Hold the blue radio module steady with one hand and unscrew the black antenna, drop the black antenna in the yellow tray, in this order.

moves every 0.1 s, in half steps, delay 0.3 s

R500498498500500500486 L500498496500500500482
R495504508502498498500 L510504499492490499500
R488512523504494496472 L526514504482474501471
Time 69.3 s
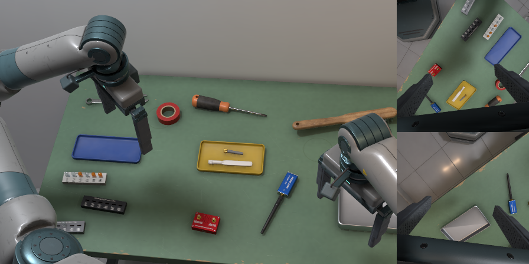C554 R550792407500600500440500580128e576720325 L441777456500600500440500580128e365747458

R479528547506488494500 L546526507468456502500
R467540572511484491485 L563538513456442505482
R459552591513480489500 L575542515448432504500
R454556605515478487486 L581544516444426504482
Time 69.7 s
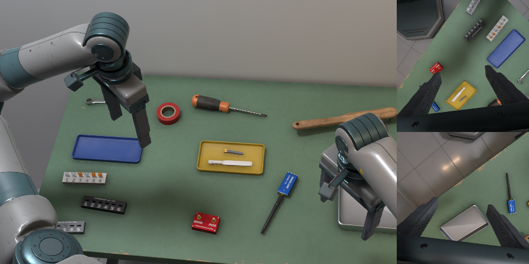C554 R549794410501600502438500578100e574721328 L445779457500600492431506572091e368749460

R450558609517476487500 L585542516444424504500
R450560611517476485489 L585542516444424504485
R450560609519476485500 L589540518444424504500
R450564609519474485500 L589540522446424502500
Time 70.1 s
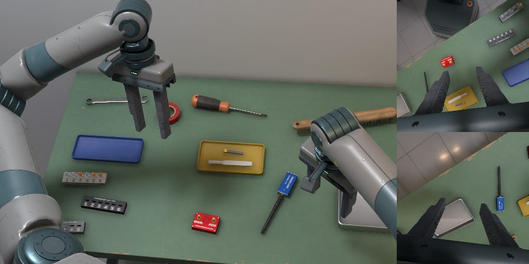C554 R542803426507599509429499571071e566727340 L457786460506593463409521536055e377755463

R452568607519474485500 L590540524446424502500
R452574605517474485500 L590538526444424502500e516532501
R457580595517476487500 L592538527444424502500
R462586582515480487500 L592536531444424502500
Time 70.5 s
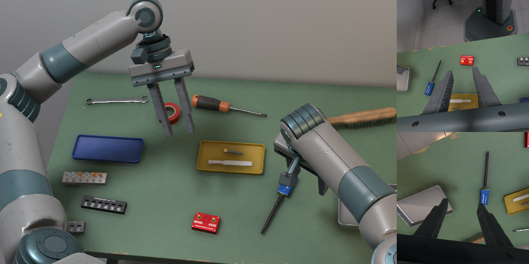C554 R534815446513597520419499559060e555735352 L473794464527576440404522483040e381762464

R474584558513486491500 L586534530448428502500
R483572535 L576528527454438503500
R493552516 L555520520468454502500
L531510510482472501500
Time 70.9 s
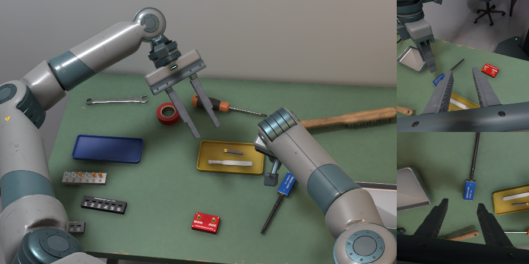C554 R528827458516595527414500550060e544745360 L486799468549559435416510446040e383767464

hold
R500502496
hold
hold
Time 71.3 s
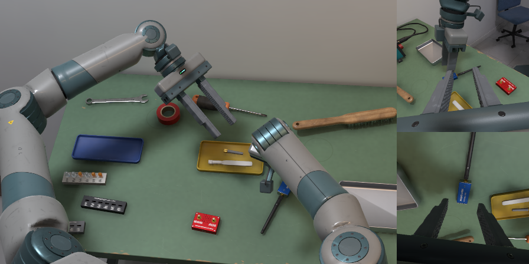C554 R527834460517594530413500549060e542750361 L493802471561550439429500429040e382769463

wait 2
R500496494 L500496494
R500494494
R500494494 L500496494
hold
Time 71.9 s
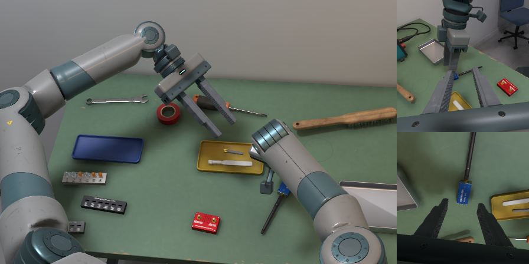C554 R527834460517594530413500549060e542750361 L493802471561550439429500429040e382769463

hold
hold
R498512496500498500494
R498528498500498500488
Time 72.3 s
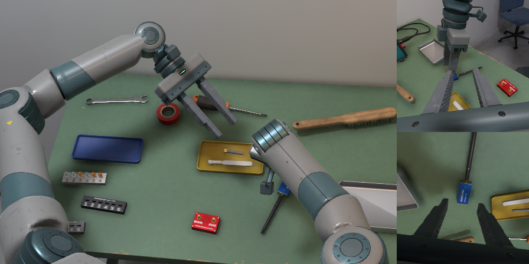C554 R527834460517594530413500549060e543749361 L493802471561550439429500429040e382769463

R498548498
R498558498
R498556496
R498544496
R498526496
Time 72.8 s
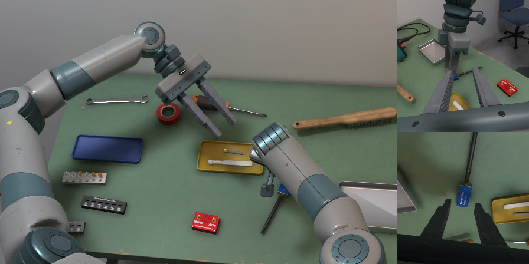C554 R527840460516594530412500548048e542754361 L493802471561550439429500429040e382769463

R498510498502500500497
hold
hold
hold
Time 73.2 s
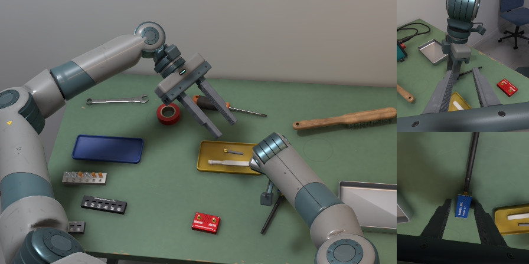C554 R527846460516594530412500548048e541757362 L493802471561550439429500429040e382769463

R500498496500500500460
R500498496500500500460
R500498496500500500490
R500498496500500500490
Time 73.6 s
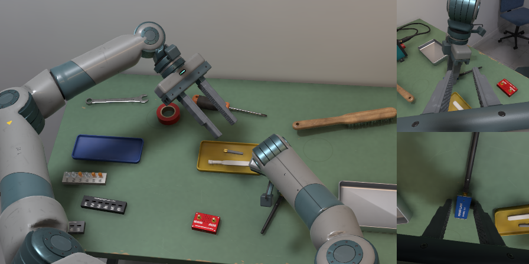C554 R527846460516594530412500548028e541757362 L493802471561550439429500429040e382769463

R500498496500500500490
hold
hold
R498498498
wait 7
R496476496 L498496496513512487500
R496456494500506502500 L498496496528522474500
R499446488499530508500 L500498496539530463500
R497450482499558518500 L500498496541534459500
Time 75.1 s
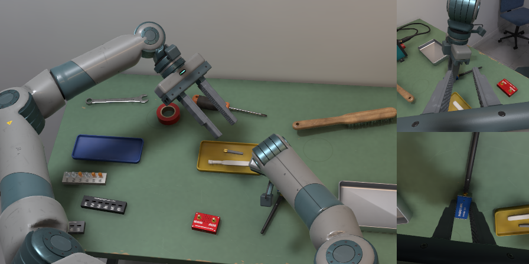C554 R527846460516594530412500548027e541757362 L493802471561550439429500429040e382769463

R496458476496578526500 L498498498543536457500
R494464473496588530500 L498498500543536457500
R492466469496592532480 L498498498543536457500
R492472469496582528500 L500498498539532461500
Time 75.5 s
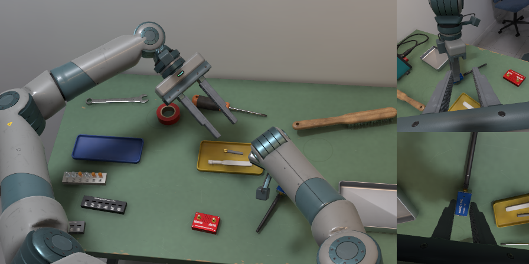C554 R527839458516595527423495564028e541753362 L493802471561550439422528444040e382771463

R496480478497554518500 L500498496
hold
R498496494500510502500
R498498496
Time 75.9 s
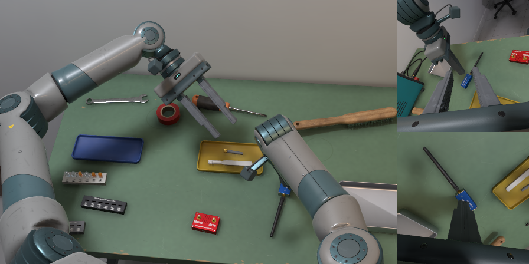C554 R525834454510598517465487593000e542751362 L493802471561550439424557471040e383773462

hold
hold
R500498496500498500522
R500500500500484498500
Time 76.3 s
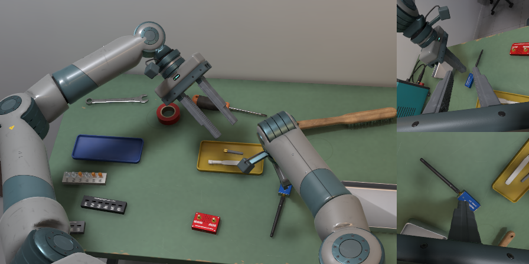C554 R525834454510598516470487594000e542751362 L493802471561550439424559473040e383773462

R500504504498470496529
R500506506498458494500
R500508506497452492509
R502508506499450492500
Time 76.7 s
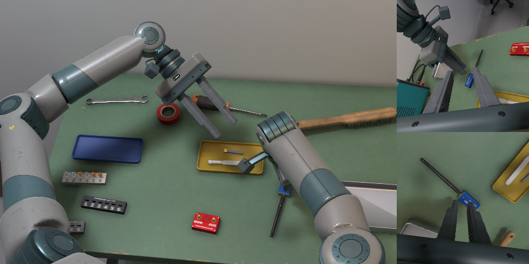C554 R525834454510598517464488592032e542751362 L493802471561550439424559473040e383773462

R502508506499450492506
R502508504499450492500
R500508504499450492500
R500510504497450492500
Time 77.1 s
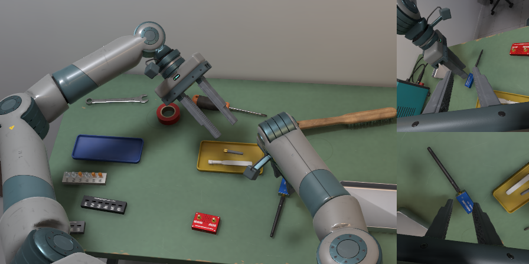C554 R526836456509598518440491579047e541753362 L493802471561550439424559473040e383773462

R500510502497450492500
R500510502497450492500
R498512500498450494500
R498522500498456494500
